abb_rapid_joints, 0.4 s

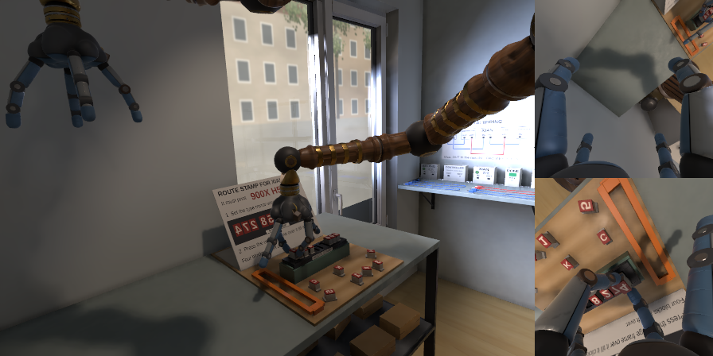R joints 42 65 -97 100 64 -88 50, 649 -140 101, -1 0 -100, 98 18 0, 24, tips 0 -21 179, 143 0 161, 0 22 179, -142 0 161. L joints -31 108 84 80 -106 -98 40, 763 340 534, 0 0 -100, 0 -100 0, 195, tips 0 110 179, 110 0 179, 0 -110 179, -110 0 179. Torso joints 453. Base. Camera 43 412 483, 78 -60 -18, -62 -78 -8
T_ROB_R: MoveAbsJ [41.9,64.9,-96.8,100.4,64.2,-88.2,49.9], vmax, fine, tool0;
T_ROB_R: g_MoveTo 23.8;
T_ROB_R: Set_thumb [0.0,-21.3,178.7];
T_ROB_R: Set_index [142.8,-0.1,160.6];
T_ROB_R: Set_middle [0.3,22.1,178.9];
T_ROB_R: Set_ring [-141.9,-0.1,161.3];
T_ROB_L: MoveAbsJ [-31.5,107.5,84.4,79.6,-106.3,-98.2,39.8], vmax, fine, tool0;
T_ROB_L: g_MoveTo 195.4;
T_ROB_L: Set_thumb [0.0,109.7,178.9];
T_ROB_L: Set_index [109.8,0.0,178.8];
T_ROB_L: Set_middle [0.0,-109.8,178.8];
T_ROB_L: Set_ring [-109.8,0.0,178.8];
Set_torso [452.8];
Set_base [0.0,0.0,0.0];

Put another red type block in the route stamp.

T_ROB_R: MoveAbsJ [42.0,64.5,-96.6,100.2,63.9,-88.4,51.6], vmax, fine, tool0;
T_ROB_R: g_MoveTo 9.1;
T_ROB_R: Set_thumb [0.0,-19.4,177.6];
T_ROB_R: Set_index [143.3,-0.1,160.2];
T_ROB_R: Set_middle [0.1,19.3,177.5];
T_ROB_R: Set_ring [-142.4,0.0,161.1];
